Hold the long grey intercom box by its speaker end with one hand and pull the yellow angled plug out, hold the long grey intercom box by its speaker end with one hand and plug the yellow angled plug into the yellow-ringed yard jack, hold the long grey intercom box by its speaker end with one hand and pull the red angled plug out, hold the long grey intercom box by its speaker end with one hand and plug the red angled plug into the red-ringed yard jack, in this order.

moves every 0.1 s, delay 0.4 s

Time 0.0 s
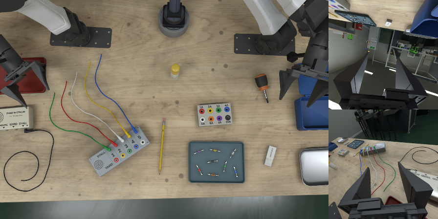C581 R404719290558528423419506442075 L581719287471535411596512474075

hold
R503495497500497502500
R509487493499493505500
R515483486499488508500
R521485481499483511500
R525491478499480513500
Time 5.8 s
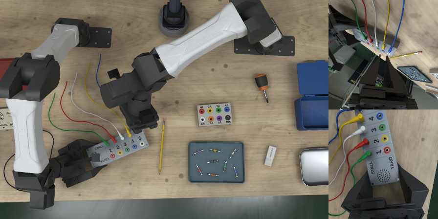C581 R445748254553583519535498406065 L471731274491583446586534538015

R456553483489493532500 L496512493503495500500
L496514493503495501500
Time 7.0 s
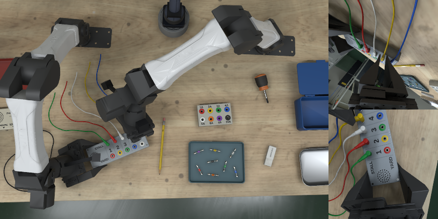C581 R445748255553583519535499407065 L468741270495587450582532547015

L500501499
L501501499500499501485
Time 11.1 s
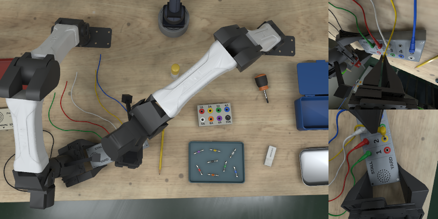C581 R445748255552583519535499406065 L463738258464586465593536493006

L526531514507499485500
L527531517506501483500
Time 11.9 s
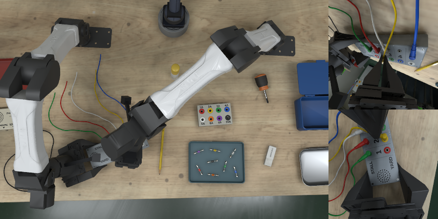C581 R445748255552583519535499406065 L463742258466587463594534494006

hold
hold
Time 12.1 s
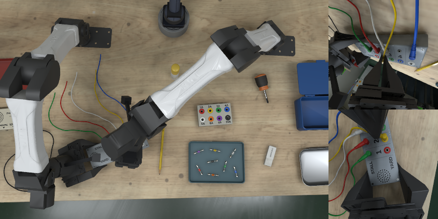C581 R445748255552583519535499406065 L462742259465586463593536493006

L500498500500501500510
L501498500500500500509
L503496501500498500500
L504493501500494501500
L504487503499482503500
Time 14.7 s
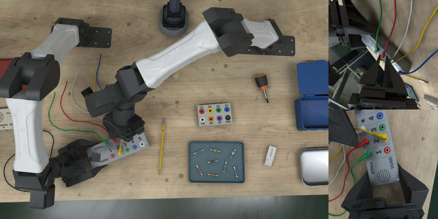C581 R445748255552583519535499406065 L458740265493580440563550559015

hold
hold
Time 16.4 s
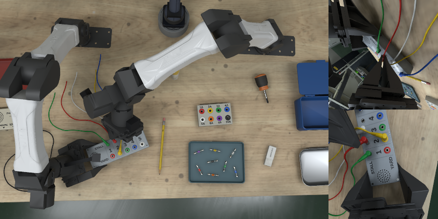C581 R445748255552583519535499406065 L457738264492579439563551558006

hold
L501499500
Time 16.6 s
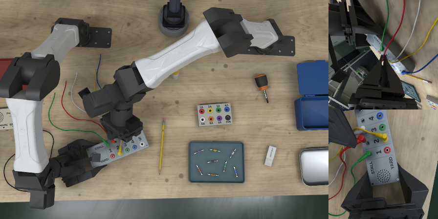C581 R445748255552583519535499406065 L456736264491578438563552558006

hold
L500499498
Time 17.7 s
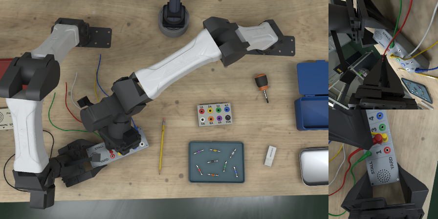C581 R445748255552583519535499406065 L456734256489579440567550554006

hold
L498503502500501500500
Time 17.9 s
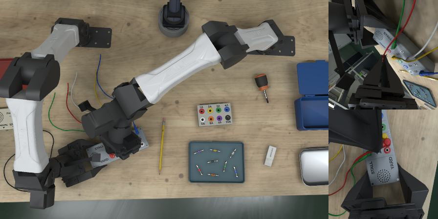C581 R445748255552583519535499406065 L455735254488579440568551553006

L497506504
L498508503
L500511502
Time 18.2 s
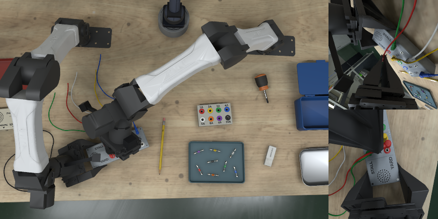C581 R445748255552583519535499406065 L455735254488579440568551553006

L505515504502501497500
L512522509505501494500
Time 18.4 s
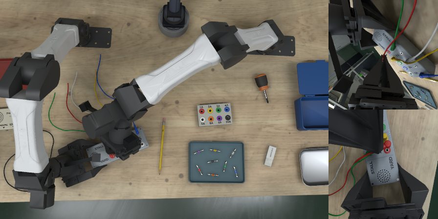C581 R445748255552583519535499406065 L455736254488579440568551553006

L522530516509502490500
L531539522512502486500
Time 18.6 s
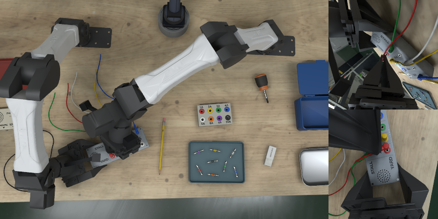C581 R445748255552583519535499406065 L455738255487579440568551553006

L534540526514503481500
L534539528515503478500
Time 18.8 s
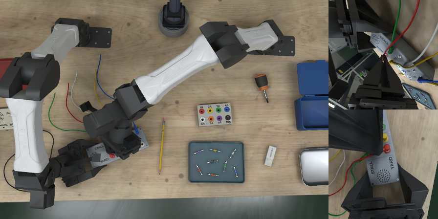C581 R445748255552583519535499406065 L455739255487579440568551553006

L524527520511502485500
L513511512506502494500
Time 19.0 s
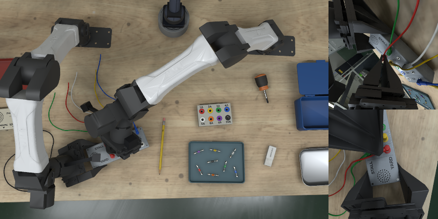C581 R445748255552583519535499406065 L456741254487579440568551553006

L503501507502502499500
L496494503500502502500
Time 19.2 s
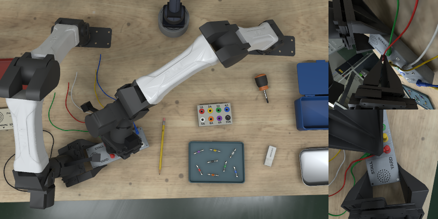C581 R445748255552583519535499406065 L456742255488579440568550553006

L497494502
L497495502500502501500
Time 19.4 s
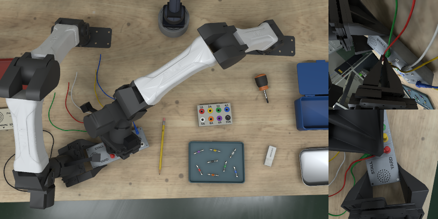C581 R445748255552583519535499406065 L456742254489579440568550553006

L498495502500501501500
hold
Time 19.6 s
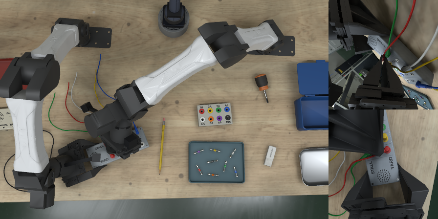C581 R445748255552583519535499406065 L455741254487578439567552553006

hold
R471532490493497520500 L500497501500501500510
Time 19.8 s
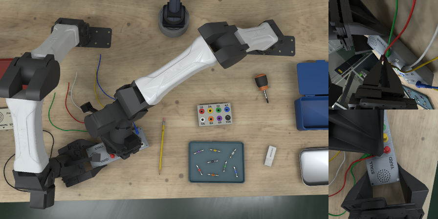C581 R445748255552583519535499406065 L455741255487578439567552553006

R485514497497501510500 L502497501500500500500
R494505503499503505500 L504493502
R499500506501502501510 L507491505
R499501505501500501500 L511482509
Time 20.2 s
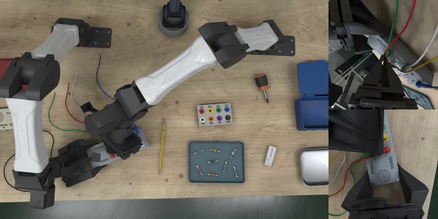C581 R445748255552583519535499406065 L455741255487578439567552553006

R499500503500499501500 L517475512
R498495501 L523471515
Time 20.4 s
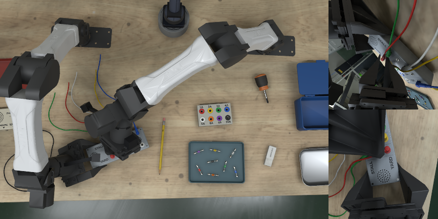C581 R445748254554582517533499405065 L455740254487578439567553553016

R499487501498500501500 L528471518500500500524
R498475502497500501500 L531475522
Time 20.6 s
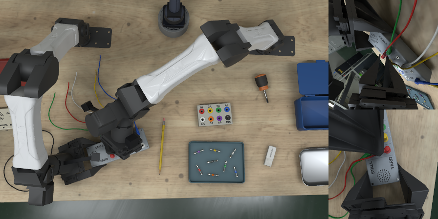C581 R446747255555582517530499405074 L456739255487578439567552553016

R498464504497499501500 L533480524500500500540
R498458512497499500500 L531486522501500499535
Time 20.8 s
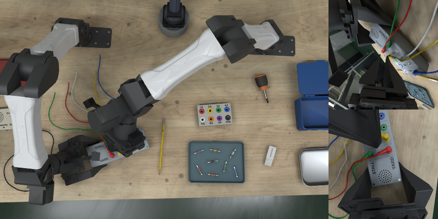C581 R446747256555581517530500405075 L459734257487578439567552553016

R499457520496500500500 L525490518
R499464524496500499500 L516494511
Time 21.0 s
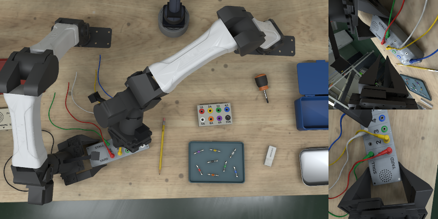C581 R446745256555582516530499405075 L464729260486578439567553552026

R498473524497500499500
R498484517
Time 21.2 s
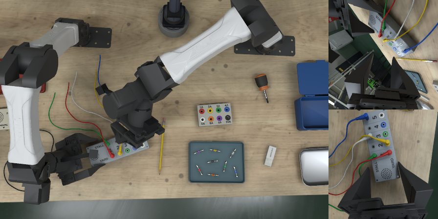C581 R446738257555582515531497405075 L470725265486578439567553552061

R500492508499500500500
hold
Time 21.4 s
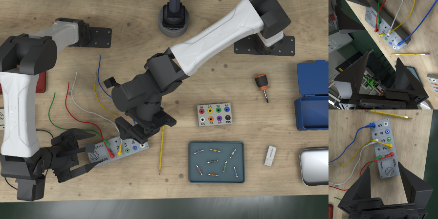C581 R445730260555583513531494405075 L474723268486578439567552552075

hold
hold
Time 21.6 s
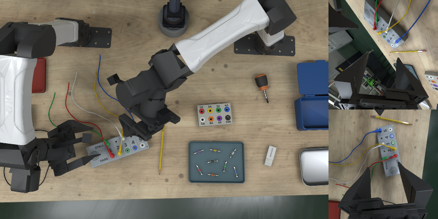C581 R445725264555583511531492405075 L476722269486578439567552552075

R500500500
hold
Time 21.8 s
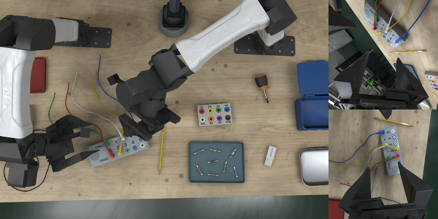C581 R445723266555583510531491405075 L476722269486578439567552552075

hold
hold
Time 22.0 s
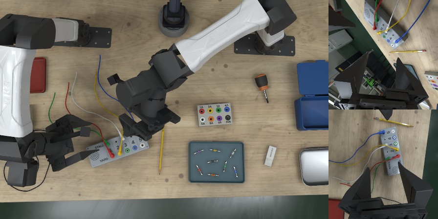C581 R445723266555583510531491405075 L476722269486578439567552552075

hold
hold
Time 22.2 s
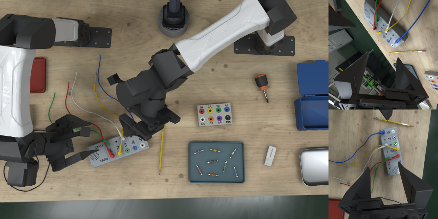C581 R445723266555583510531491405075 L476722269486578439567552552075

hold
hold
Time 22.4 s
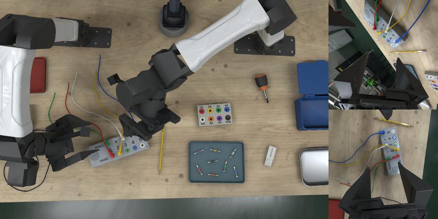C581 R445723266555583510531491405075 L476722269486578439567552552075

hold
hold
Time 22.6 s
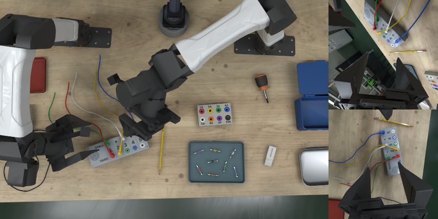C581 R445723266555583510531491405075 L476722269486578439567552552075

done
